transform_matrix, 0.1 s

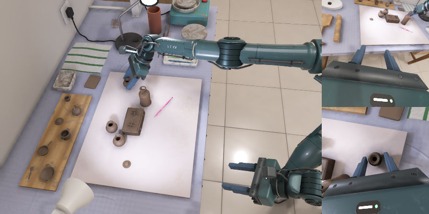R 498 -756 32, 53 -20 -83, -34 -94 1, 48. L 484 -192 127, 43 -75 -50, -87 -50 -1, 55. Camera 777 -41 854, -31 -51 -80, -82 58 -6
right matrix: 0.779 -0.339 0.528 0.498 -0.277 -0.941 -0.196 -0.756 0.563 0.007 -0.826 0.032; gripper: 0.048
left matrix: 0.246 -0.866 0.435 0.484 -0.441 -0.499 -0.746 -0.192 0.863 -0.008 -0.505 0.127; gripper: 0.055

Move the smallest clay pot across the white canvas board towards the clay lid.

right matrix: 0.779 -0.338 0.528 0.497 -0.276 -0.941 -0.196 -0.756 0.563 0.007 -0.826 0.032; gripper: 0.045
